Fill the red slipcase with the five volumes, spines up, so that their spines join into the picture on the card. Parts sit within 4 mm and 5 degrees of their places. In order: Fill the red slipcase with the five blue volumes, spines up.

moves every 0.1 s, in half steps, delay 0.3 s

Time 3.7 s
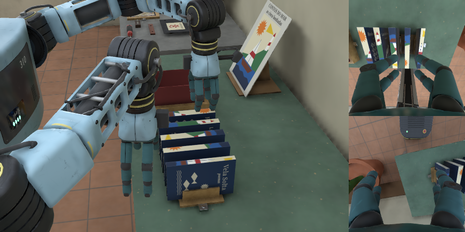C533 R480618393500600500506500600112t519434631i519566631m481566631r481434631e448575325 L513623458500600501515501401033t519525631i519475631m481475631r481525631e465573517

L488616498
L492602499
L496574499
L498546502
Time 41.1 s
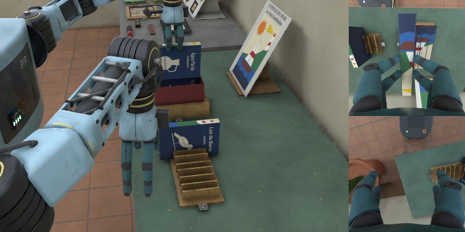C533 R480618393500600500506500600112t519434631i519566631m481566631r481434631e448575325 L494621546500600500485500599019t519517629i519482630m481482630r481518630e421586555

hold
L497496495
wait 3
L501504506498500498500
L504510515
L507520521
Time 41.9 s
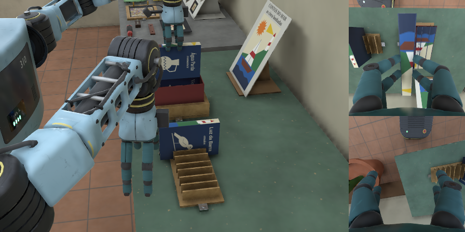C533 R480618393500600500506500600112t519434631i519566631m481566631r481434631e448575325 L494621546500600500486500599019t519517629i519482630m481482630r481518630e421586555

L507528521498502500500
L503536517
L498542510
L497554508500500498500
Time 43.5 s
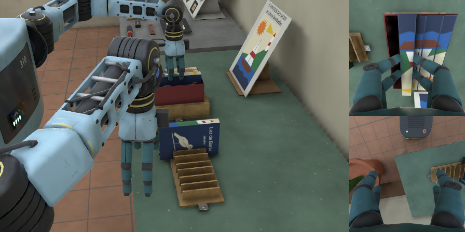C533 R480618393500600500506500600112t519434631i519566631m481566631r481434631e448575325 L495651553501600498486502599019t519517629i519482630m481482630r481518630e418590555

L498498500t500487495i500523489m500523489r500479491
Lt500499500i500499500m500499500r500499500
Lt500502500i500498500m500498500r500502500
Lt500504500i500496500m500497500r500504500
hold
L496500499i500497500m500497500r500504500
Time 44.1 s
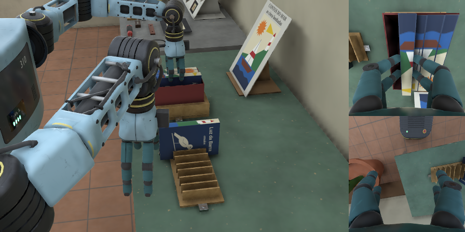C533 R480618393500600500506500600112t519434631i519566631m481566631r481434631e448575325 L495652553501600499486502599023t519519630i519480630m481480631r481519630e418590555

Lt500503501i500497501m500496501r500503501
Li500497501r500503501
L500482490t500503501
L502452476m500498500
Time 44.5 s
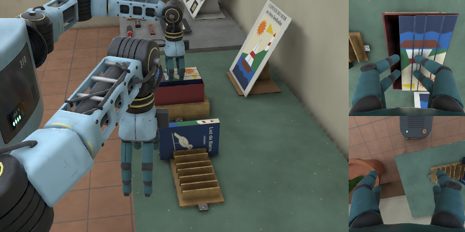C533 R480618393500600500506500600112t519434631i519566631m481566631r481434631e448575325 L495652553501600499486502599029t519522630i519477630m481477630r481523630e418590555

L505442444
L509458408i500499500r500501500
L514482379
L519494365
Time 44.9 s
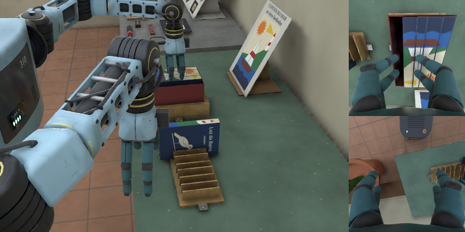C533 R480618393500600500506500600112t519434631i519566631m481566631r481434631e448575325 L496646549501600499486502599034t519525631i519475631m481475631r481524631e419589555

L517500361500498502500
L517500361e569500477
L517500361e574500470
L517500361500500500500e577496464
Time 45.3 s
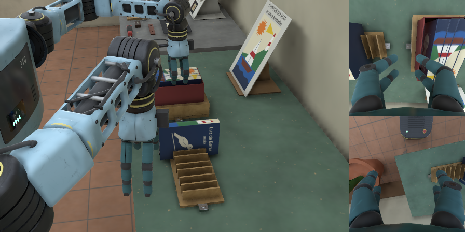C533 R480618393500600500506500600112t519434631i519566631m481566631r481434631e448575325 L499643527501600499486501599034t519525631i519475631m481474631r481525631e426590553

L515500361
L517500361
L514514379
L511538409
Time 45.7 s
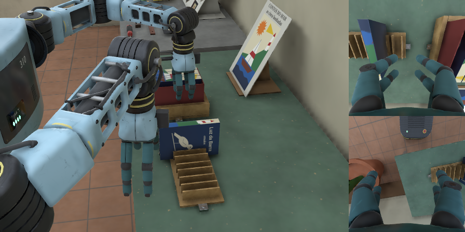C533 R480618393500600500506500600112t519434631i519566631m481566631r481434631e448575325 L502643504500600500485500599034t519525631i519475631m481474631r481525631e440589547

L505560444
L500572474
L499562492
L498540500
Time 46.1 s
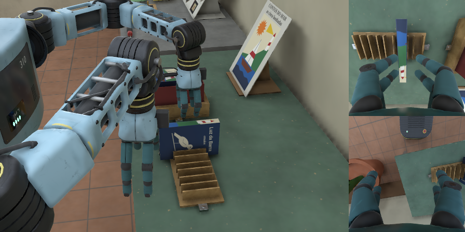C533 R480618393500600500506500600112t519434631i519566631m481566631r481434631e448575325 L505648486500600500485500599034t519525631i519475631m481474631r481525631e450592540

hold
hold
hold
hold
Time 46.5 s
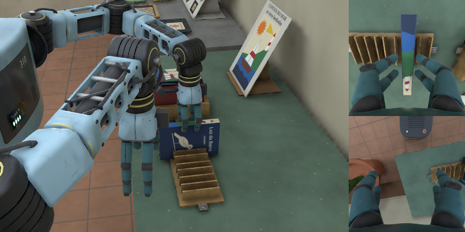C533 R480618393500600500506500600112t519434631i519566631m481566631r481434631e448575325 L505656485500600500485500599034t519525631i519475631m481474631r481525631e451594539

hold
hold
L498500502
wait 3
Lt500495500i500506500m500506500r500494500
Lt500497500i500504499m500504499r500496499
L500500502t500488497i500519494m500519494r500481494
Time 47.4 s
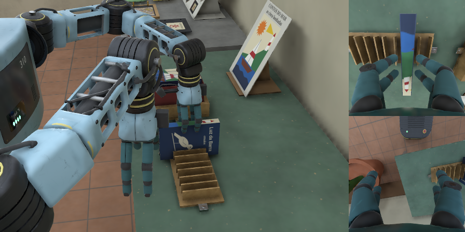C533 R480618393500600500506500600112t519434631i519566631m481566631r481434631e448575325 L505656485500600499485501599034t519525631i519475631m481474631r481525631e451594539

Lt500496500i500504500m500504500r500495500
Lt500497501i500502501m500502501r500502501
L498500500t500494498i500510497m500510497r500489496
Lt500482492i500528486m500528486r500471486
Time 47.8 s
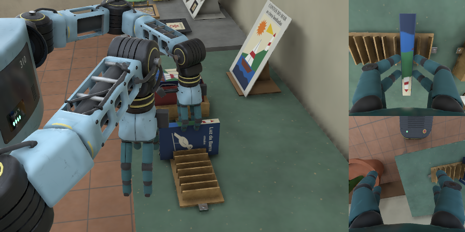C533 R480618393500600500506500600112t519434631i519566631m481566631r481434631e448575325 L505657486500600499485501599020t519519630i519482629m481482629r481518630e451594539

Lt500473485i500540473m500541473r500459473
L498498500
L498488500
L498470500
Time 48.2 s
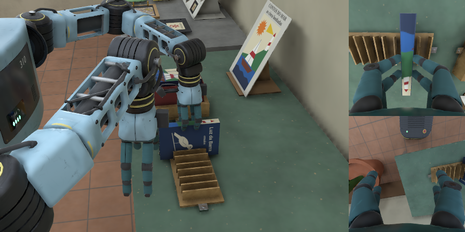C533 R480618393500600500506500600112t519434631i519566631m481566631r481434631e448575325 L505657486500600499485501599017t519517629i519483630m481483630r481516630e451595539

L498438500
L498410498
L498390498502500500500
Re500500500 L496384501e505458497
L494384513
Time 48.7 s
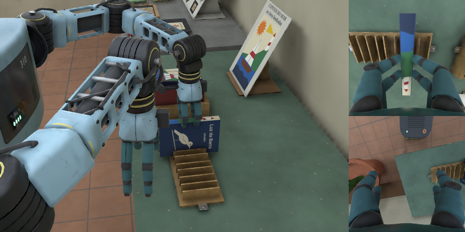C533 R480618393500600500506500600112t519434631i519566631m481566631r481434631e448575325 L505650486500600499485501599017t519517629i519483630m481483630r481516630e450592539

L490388533
L484410570
L478436604
L475466628
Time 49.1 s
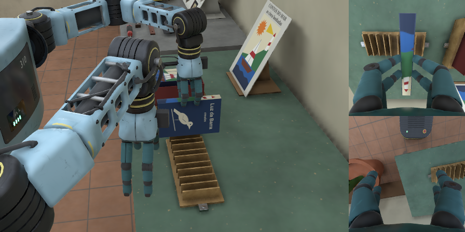C533 R480618393500600500506500600112t519434631i519566631m481566631r481434631e448575325 L505634486500600500485500599017t519517629i519483630m481483630r481516630e450587539

L471482637
L471494637
L471496637
L471498637
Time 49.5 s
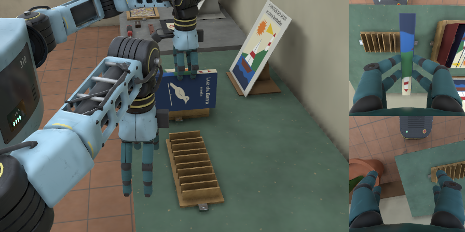C533 R480618393500600500506500600112t519434631i519566631m481566631r481434631e448575325 L502621501501600500485500599017t519517629i519483630m481483630r481516630e442584545

L472498633
L476498607
L481498574
L489498539
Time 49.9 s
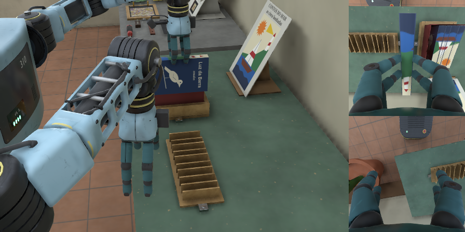C533 R480618393500600500506500600112t519434631i519566631m481566631r481434631e448575325 L497621527500600499485501599017t519517629i519483630m481483630r481516630e426586553

hold
hold
hold
hold
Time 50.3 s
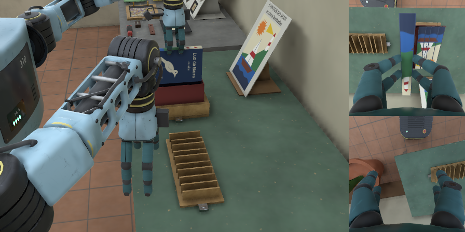C533 R480618393500600500506500600112t519434631i519566631m481566631r481434631e448575325 L495621540500600500485500599017t519517629i519483630m481483630r481516630e422586554

hold
hold
L496498497
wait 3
L501502506
L506508513498500498500t500476488i500539473m500539473
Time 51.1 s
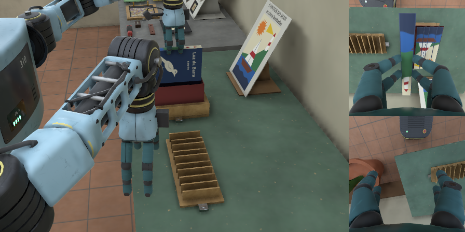C533 R480618393500600500506500600112t519434631i519566631m481566631r481434631e448575325 L494621540500600500485500599017t519517629i519483630m481483630r481516630e422586554

L507512517
L507512519
L503512517498500500500
L500514514
L495516515
